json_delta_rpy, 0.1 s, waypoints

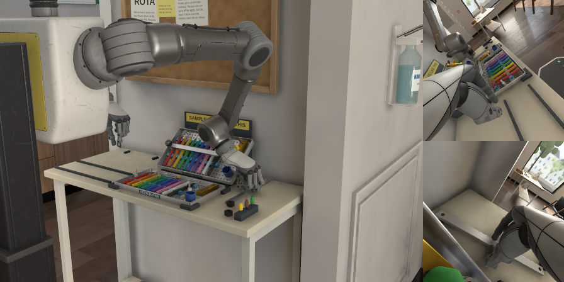R 582 -241 2, 12 -4 -99, 2 -100 4, 3, tips 17 36 121, 19 64 123, 7 47 76, -11 44 68. L 469 249 117, 0 0 -100, -2 100 0, 4, tips 16 -35 134, 17 -61 136, 7 -49 68, -11 -47 61. Camera -645 -1021 545, 77 59 -25, 60 -80 -1

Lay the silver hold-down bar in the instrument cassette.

{"right": {"position": {"x": 0.4, "y": -0.8, "z": 4.6}, "rotation": {"roll": 0.1, "pitch": 0.2, "yaw": -0.1}, "grip": 0.01, "thumb": {"thumb_x": -0.2, "thumb_y": 5.3, "thumb_z": -1.4}, "index": {"index_x": 0.8, "index_y": -5.4, "index_z": -2.2}, "middle": {"middle_x": 0.0, "middle_y": 0.0, "middle_z": -4.1}, "ring": {"ring_x": 0.0, "ring_y": 0.0, "ring_z": -4.0}}, "left": {"position": {"x": -0.1, "y": -0.7, "z": 0.3}, "rotation": {"roll": -0.9, "pitch": 0.3, "yaw": 0.1}, "thumb": {"thumb_x": -0.1, "thumb_y": 0.4, "thumb_z": -0.5}, "index": {"index_x": 0.1, "index_y": 1.1, "index_z": -0.5}, "ring": {"ring_x": 0.0, "ring_y": -0.1, "ring_z": 0.0}}}
